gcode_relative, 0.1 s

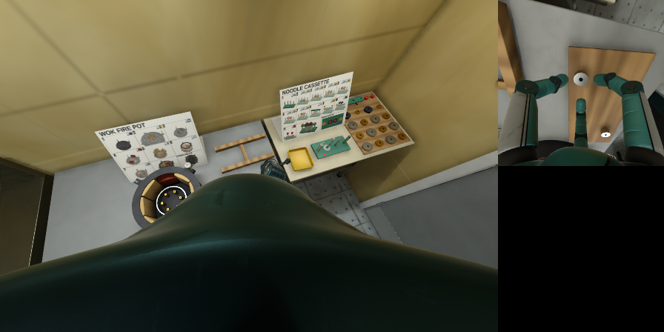R 396 -103 67, 0 1 -100, -100 4 0, 47, tips 0 -32 153, 28 16 153, -28 16 153. Base. Camera 90 -1 911, 41 -1 -91, -2 -100 0

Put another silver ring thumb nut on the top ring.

G91 G1 X0.0 Y0.0 Z-6.0 A0.0 B0.0 C0.0 S47.5
